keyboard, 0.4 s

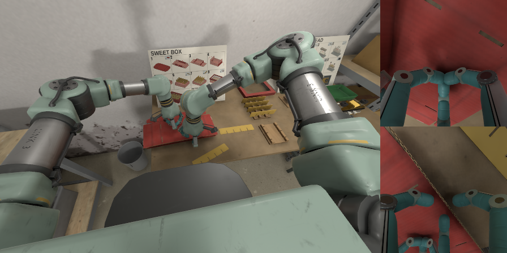R 13 531 320, 0 100 0, -76 0 -65, 33, tips 0 -25 132, 21 12 133, -21 13 132. L -75 544 404, 18 97 -13, -92 21 33, 0, tips 0 9 132, 7 -2 133, -6 -3 133. Base. Head -10 53. Camera 1393, 0 80 59, 100 0 0

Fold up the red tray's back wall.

R> r10 x1 thumb 0 1 0 middle 0 -1 0 L> index 1 0 0 middle -1 1 0
